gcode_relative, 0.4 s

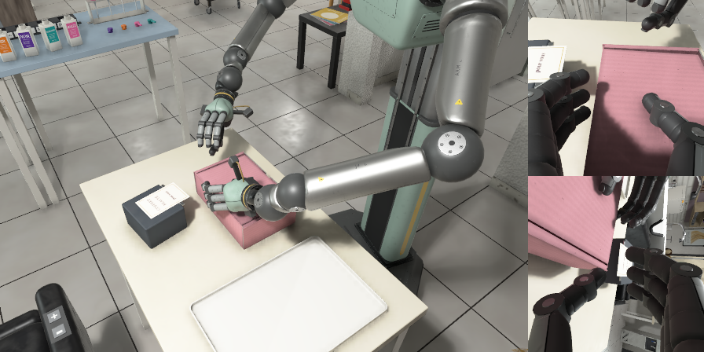R 566 -13 127, 48 79 -38, 24 29 93, 22, tips 0 -20 145, 23 19 147, 0 19 146, -23 19 147. L 573 127 94, 25 -84 -47, -96 -26 -5, 58, tips 0 39 145, 23 -36 146, 0 -37 146, -23 -36 146. Base. Camera 735 883 805, -26 -71 -66, -94 34 0

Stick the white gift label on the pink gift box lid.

T1 G91 G1 X78.3 Y24.4 Z-33.2 A0.7 B-3.4 C5.0 S22.3
T2 G91 G1 X-2.1 Y26.8 Z38.5 A2.5 B-6.4 C-5.7 S27.8
T2 M100 (thumb) 0.0 -14.1 0.4
T2 M100 (index) 0.0 13.8 0.1
T2 M100 (middle) 0.0 13.8 0.1
T2 M100 (ring) 0.0 13.5 0.1
